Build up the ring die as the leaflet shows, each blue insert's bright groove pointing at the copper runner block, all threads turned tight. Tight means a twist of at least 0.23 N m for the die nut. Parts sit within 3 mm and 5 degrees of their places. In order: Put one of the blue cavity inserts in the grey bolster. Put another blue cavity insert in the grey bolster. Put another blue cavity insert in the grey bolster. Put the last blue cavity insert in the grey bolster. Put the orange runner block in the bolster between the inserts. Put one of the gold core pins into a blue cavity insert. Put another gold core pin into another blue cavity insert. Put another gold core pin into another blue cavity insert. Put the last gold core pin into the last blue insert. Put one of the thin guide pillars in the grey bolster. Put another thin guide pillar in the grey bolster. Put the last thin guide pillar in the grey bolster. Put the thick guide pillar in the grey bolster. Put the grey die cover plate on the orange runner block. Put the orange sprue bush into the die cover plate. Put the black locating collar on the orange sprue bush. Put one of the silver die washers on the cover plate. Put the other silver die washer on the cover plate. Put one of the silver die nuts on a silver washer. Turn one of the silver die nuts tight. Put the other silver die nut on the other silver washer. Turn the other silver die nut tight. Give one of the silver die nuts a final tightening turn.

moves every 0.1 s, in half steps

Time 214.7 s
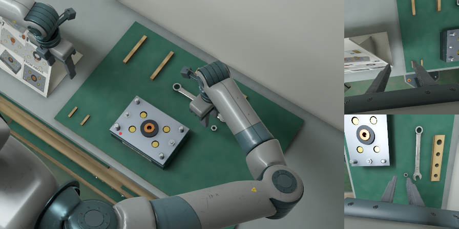C566 R521889419499600500565501576030e553812340 L411875455499600500582501443068e331793481

R523544509500398500500
R518552509500398500500
R514558507502404499500
R508562504503430500500
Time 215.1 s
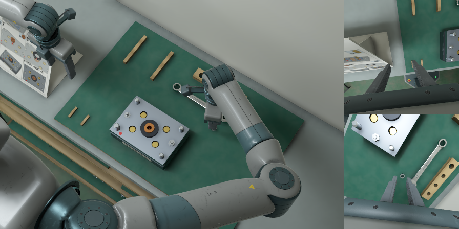C566 R524896421499600499519501598030e552813342 L411875455499600500582501443068e331793481

R506558501502460499500
R503540497
R502520499
hold
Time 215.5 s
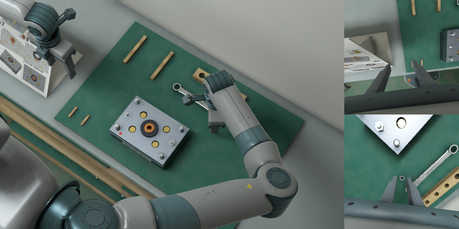C566 R525904421500600500501501600030e550816342 L411875455499600500582501443068e331793481

R499500498
hold
hold
R498512501500510500496
R498528501500520500500
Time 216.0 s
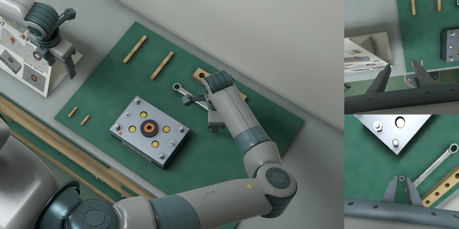C566 R525906421500600500504500600026e550816342 L410875455499600500582501443068e331793481

R498538501500520500500
R497538500
R499526498
hold
